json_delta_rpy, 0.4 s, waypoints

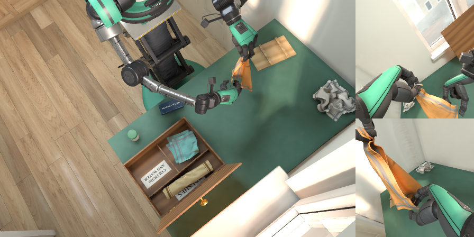R 526 72 997, -59 58 -56, 76 64 -13, 18, tips 15 31 124, 24 65 125, 7 64 125, -10 40 66, -21 39 59. L 536 120 1184, 31 -1 -95, -95 3 -31, 0, tips 20 -45 122, 24 -59 125, 6 -54 124, -10 -43 56, -22 -42 51. Base. Camera 951 -352 2203, -34 11 -93, 59 80 -12

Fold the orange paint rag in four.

{"right": {"position": {"x": 0.2, "y": 0.2, "z": 0.5}, "grip": 0.09, "thumb": {"thumb_x": -0.1, "thumb_y": 1.0, "thumb_z": 0.2}, "index": {"index_x": -0.1, "index_y": -3.2, "index_z": 0.4}, "middle": {"middle_x": 0.0, "middle_y": -1.8, "middle_z": 0.0}, "ring": {"ring_x": -0.1, "ring_y": 0.6, "ring_z": 1.0}, "little": {"little_x": 0.0, "little_y": 0.0, "little_z": 0.6}}, "left": {"position": {"x": 0.0, "y": -0.1, "z": 0.1}, "rotation": {"roll": 0.0, "pitch": -0.3, "yaw": -0.6}, "grip": 0.01, "thumb": {"thumb_x": -4.1, "thumb_y": -5.8, "thumb_z": -2.8}, "index": {"index_x": -1.4, "index_y": 7.7, "index_z": -2.6}, "middle": {"middle_x": -0.4, "middle_y": 2.9, "middle_z": -1.9}, "ring": {"ring_x": -0.5, "ring_y": 0.5, "ring_z": 0.3}, "little": {"little_x": 0.7, "little_y": 1.1, "little_z": 1.2}}, "base": {"forward": -0.4, "left": -0.1, "turn_left": 0.0}}
